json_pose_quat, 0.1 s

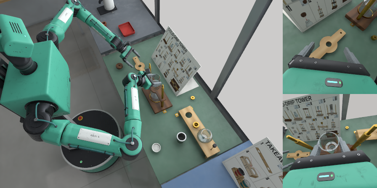R 646 34 234, 76 27 -59, 32 -95 -2, 57. L 547 359 59, 57 -46 -68, -63 -78 0, 104. Base. Camera 514 -610 1215, 2 50 -87, 98 -18 -8
{"right": {"position": [0.646, 0.034, 0.234], "rotation": [0.082, -0.881, -0.138, -0.444], "gripper": 0.057}, "left": {"position": [0.547, 0.359, 0.059], "rotation": [0.132, 0.863, -0.306, 0.380], "gripper": 0.104}, "base": [0.000, 0.000, 0.000]}

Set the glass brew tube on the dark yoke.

{"right": {"position": [0.647, 0.033, 0.233], "rotation": [0.081, -0.880, -0.139, -0.446], "gripper": 0.047}}
